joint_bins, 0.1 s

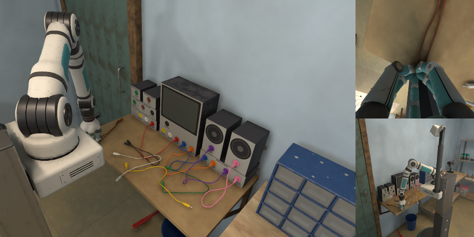R joints -52 56 109 0 15 165, 342 359 14, 0 -1 -100, -39 -92 1, 3, tips 0 -10 144, 10 -4 143, 6 8 144, -5 6 143, -9 -4 143. Torso joints 894. Base. Camera -96 -623 853, 63 55 -55, 69 -72 7

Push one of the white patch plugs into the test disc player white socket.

128 128 128 128 128 128 0 128 123 130 134 126 131 132 133 131 124 133 131 122 126 131 128 128 128 128
